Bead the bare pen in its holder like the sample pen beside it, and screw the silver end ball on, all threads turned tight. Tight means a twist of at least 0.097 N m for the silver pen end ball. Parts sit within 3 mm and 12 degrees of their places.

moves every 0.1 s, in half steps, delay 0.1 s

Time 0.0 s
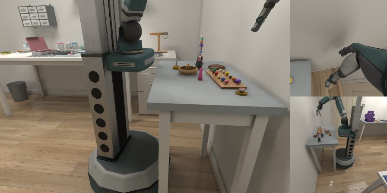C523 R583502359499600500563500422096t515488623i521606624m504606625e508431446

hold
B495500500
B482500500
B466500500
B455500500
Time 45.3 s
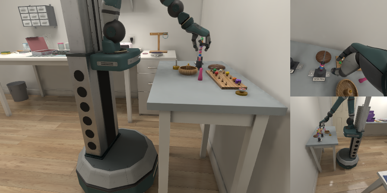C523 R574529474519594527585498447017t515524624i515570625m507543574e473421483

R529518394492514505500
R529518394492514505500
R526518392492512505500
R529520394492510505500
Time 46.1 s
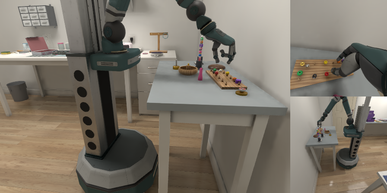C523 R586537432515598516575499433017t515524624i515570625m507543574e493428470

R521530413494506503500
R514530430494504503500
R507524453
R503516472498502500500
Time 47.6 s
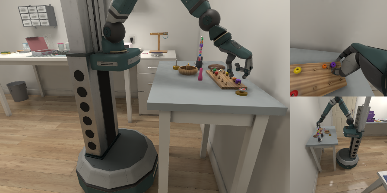C523 R592547412513598511572498431017t515524624i515570625m507543574e505437458

R508522499
R502518500
R500510502
hold
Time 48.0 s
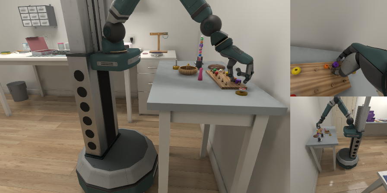C523 R593551412514598511572498431017t515524624i515570625m507543574e508440456

R500500500
hold
Rt500504500i500496500
hold
Rt500504500i500496500
Rt500504500i500496500
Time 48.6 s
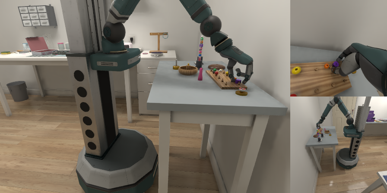C523 R594551412514598511572498431012t515527624i515567625m507543574e508440456

Rt500504500i500496500
Rt500504500i500496500
Rt500499500i500499500
Rt500503499i500496499m500500499
Rt501506498i501494498m500500497
hold
R500498500m500500497
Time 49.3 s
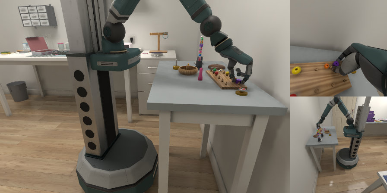C523 R594551412514598511572498431008t515530624i515563625m507543573e508440456

R500490500t500504499i500497499m500500497
R500476502m500500497
R499456506500498500500m500500497
R494438517
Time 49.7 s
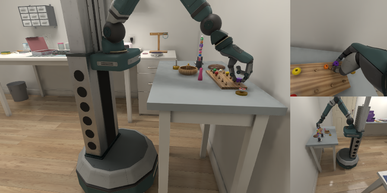C523 R594549412514598511572498431007t515531624i515563625m507544569e507439457

R488426540500494500500
R483422562500490500500
R477430579500488502500
R476440589500486502500
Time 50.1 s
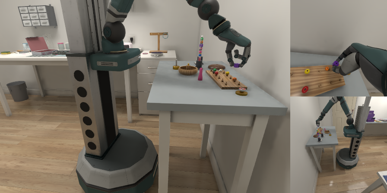C523 R591534420513598511575497434007t515531624i515563625m507544567e498431464

R474450595500484502500i501496499
R475454599502484500500t500505499i501495499
R473456602502484500500m500500499
R473458604502482502500t500506499i500494499m500501498
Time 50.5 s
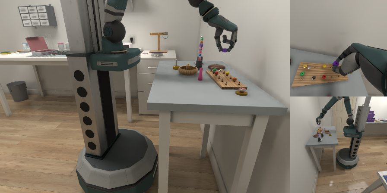C523 R585523439512598513582498443007t515531624i516563625m507544567e485424474

R473458604500480502500i501494499
R473460604500478500500
R474464608500478500500m500500499
R474472608502478502500
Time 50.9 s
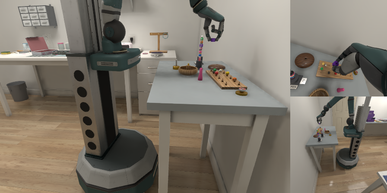C523 R579514460510599514589497455007t515531624i516563625m507545566e472421482

R477484597502478502500
R481494583500480502500
R487500562502486500500
R490502541502492500500
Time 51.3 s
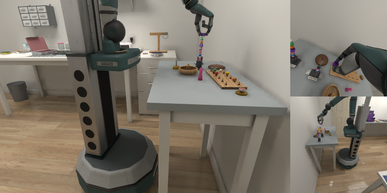C523 R574510479507599515595498469007t515531624i516563625m507544565e463420484

R496502523t501505499i500495499
Rt501503499i500497499m500500501
Rm500500502
hold
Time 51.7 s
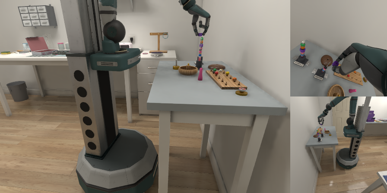C523 R573510484507598516596498473008t515531624i515563626m507544565e462420484

Rm500500502
hold
hold
R507502507500498500500
R516506514500496500500
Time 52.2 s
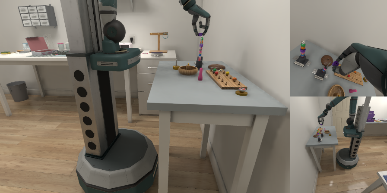C523 R573510485507598516596498473008t515531624i515563625m507544567e462420484

R518510516500494500500
R514514515
R507516509
R504518504
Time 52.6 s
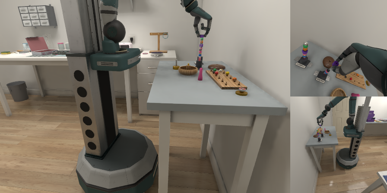C523 R576513488506598516597498476008t515531624i515563625m507544567e466420484

R500528500
R498540500
R498550498
R500554498
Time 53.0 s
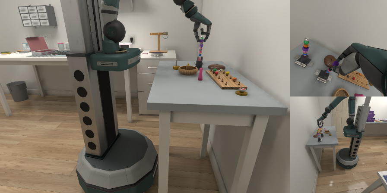C523 R576520488506598517597498476008t515531624i515563625m507544567e470421484

R500544498
R498528500
hold
hold
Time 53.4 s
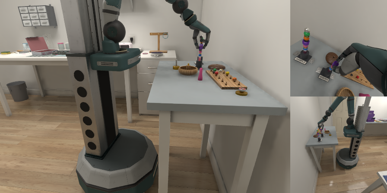C523 R576528488506598517597498476008t515531624i515563625m507544567e475421484

R500500498
hold
hold
hold
Rt500502500i500498500
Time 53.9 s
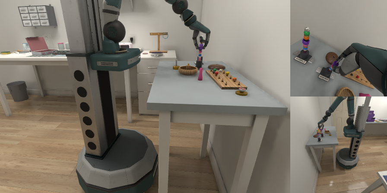C523 R576528488506598516597498476008t515531624i515563625m507544567e476421484

Rt500499500i500499500
Rt500498500i500502500
hold
hold
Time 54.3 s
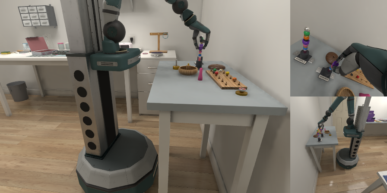C523 R576528488506598516597498476010t515529624i515564626m507544567e476421484

Rm500500501
R499498492500502500500t500499500m500499503
R496494478500506500500m500498504
R493494456502512500500m499499504
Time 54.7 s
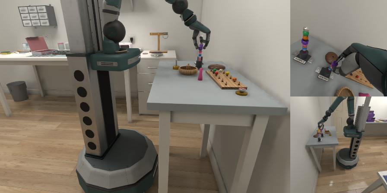C523 R576528486506598516597498475011t515528624i515565625m507544569e475421484

R495500432504522500500
R501514417506530497500m500500502
R509530417510532495500m500501502
R513544420510532495500
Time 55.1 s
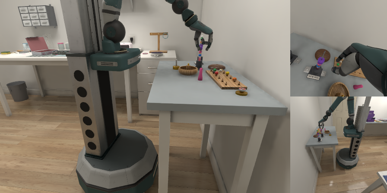C523 R576529473511598519591498458011t515528624i515566625m506543573e475421482

R515552418511532493500
R513552420509530493500
R510552424508526495500
R505542439504518496500
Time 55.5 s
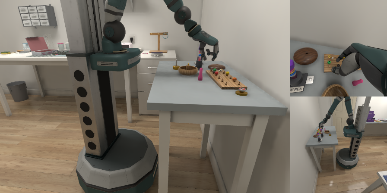C523 R579539457519595523579499439011t515528624i515566625m506544574e486424477

R501530458502512498500
R499516476500506498500
R499506488
hold
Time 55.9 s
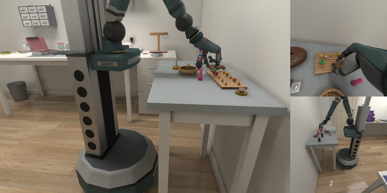C523 R580545450523595523574498433011t515528624i515566625m506544574e493427473

hold
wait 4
R508506499
R514514498
R516522500
